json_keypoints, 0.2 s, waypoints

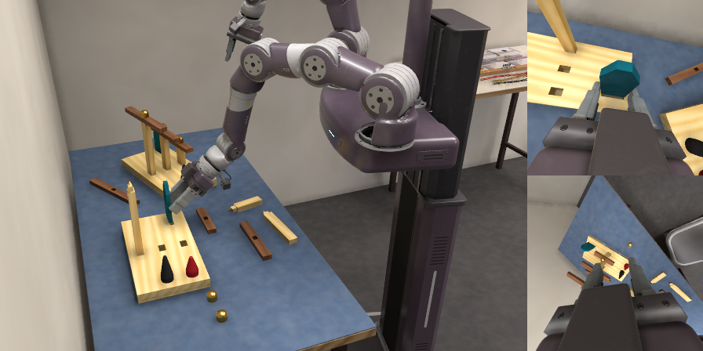R 353 -397 364, 28 -20 -94, -89 31 -33, 48. L 559 -29 81, 74 18 -65, 24 -97 0, 51. Base. Camera 436 1234 845, -9 -87 -48, -99 10 -1
{"right": {"points": [320.1, -373.2, 476.6, 383.4, -407.6, 374.8, 322.9, -386.4, 352.7]}, "left": {"points": [470.6, -51.4, 159.1, 567.9, -63.7, 81.4, 551.0, 5.1, 81.6]}, "base": [0.0, 0.0, 0.000]}

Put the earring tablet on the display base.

{"right": {"points": [320.0, -373.3, 476.5, 383.4, -407.8, 374.8, 323.0, -386.7, 352.5]}, "left": {"points": [467.9, -51.8, 156.4, 564.0, -59.4, 78.7, 549.5, -0.2, 78.9]}, "base": [0.2, -0.1, 0.000]}
